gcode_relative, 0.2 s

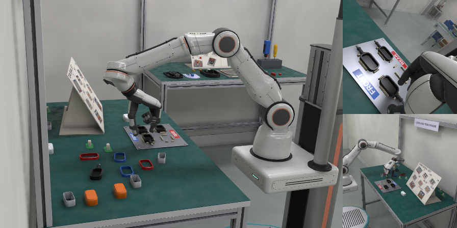R 547 -198 865, -1 2 -100, -95 -31 1, 34, tips 22 28 176, 22 105 178, 9 61 105, -14 57 93, -30 57 83. Base. Camera 966 1349 1459, -31 -90 -31, -95 31 4

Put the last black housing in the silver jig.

G91 G1 X12.6 Y12.6 Z0.3 A-0.2 B0.1 C7.7 S33.6
M100 (little) -0.4 -1.0 0.3
